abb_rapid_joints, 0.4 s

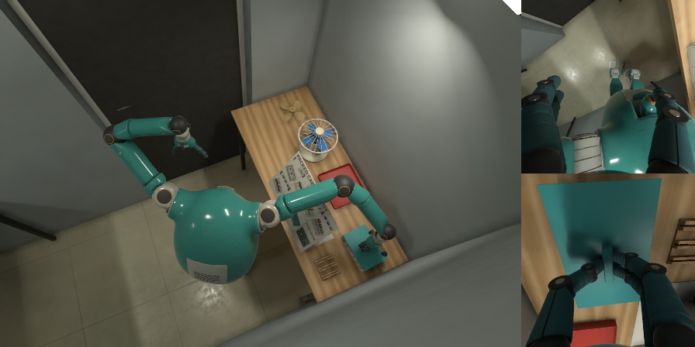R joints 139 83 113 82 44 58 -62, 60 -722 78, -9 7 -99, -58 81 11, 8, tips 0 -13 145, 12 12 146, -12 13 146. L joints 136 81 -63 126 -42 104 -5, 277 179 348, -1 0 -100, 0 -100 0, 126, tips 0 75 145, 12 -74 147, -12 -74 147. Torso joints 433. Base. Camera -341 -245 1681, 40 6 -92, 18 -98 1
T_ROB_R: MoveAbsJ [139.0,82.9,112.9,82.3,43.9,58.0,-62.0], vmax, fine, tool0;
T_ROB_R: g_MoveTo 8.0;
T_ROB_R: Set_thumb [0.0,-12.8,144.7];
T_ROB_R: Set_index [11.5,12.1,146.5];
T_ROB_R: Set_middle [-11.5,12.5,146.0];
T_ROB_L: MoveAbsJ [135.7,81.3,-62.7,126.5,-42.2,103.8,-5.2], vmax, fine, tool0;
T_ROB_L: g_MoveTo 126.1;
T_ROB_L: Set_thumb [0.0,75.1,145.4];
T_ROB_L: Set_index [11.5,-74.1,146.5];
T_ROB_L: Set_middle [-11.5,-74.1,146.5];
Set_torso [433.0];
Set_base [0.0,0.0,0.0];

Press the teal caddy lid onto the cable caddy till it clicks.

T_ROB_R: MoveAbsJ [141.3,84.0,111.1,83.4,46.3,57.0,-65.1], vmax, fine, tool0;
T_ROB_R: g_MoveTo 0.0;
T_ROB_R: Set_thumb [0.0,7.2,134.1];
T_ROB_R: Set_index [11.5,-5.1,138.6];
T_ROB_R: Set_middle [-11.5,-2.7,139.2];
Set_base [-0.2,0.0,0.0];
